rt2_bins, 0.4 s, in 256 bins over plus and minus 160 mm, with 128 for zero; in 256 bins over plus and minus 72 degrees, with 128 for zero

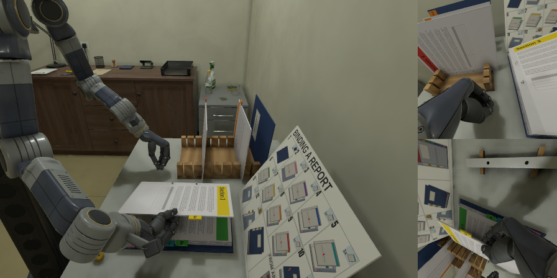R 386 -404 99, 68 73 -7, 4 -13 -99, 0, tips 16 41 123, 22 54 125, 5 55 124, -13 55 122, -27 55 109. L 381 -105 50, -7 -39 -92, -99 -6 10, 0, tips 15 -42 124, 22 -51 126, 4 -49 125, -12 -51 122, -28 -53 109. Base. Camera 339 -854 561, 26 84 -48, 96 -29 1

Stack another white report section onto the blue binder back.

0 127 126 106 105 140 124 255 128 128 128 128 128 128 128 128 128 128 128 128 128 128 128 128 128 128 128 128 128 254 128 128 128 128 128 128 128 128 128 128 128 128 128 128 128 128 128 128
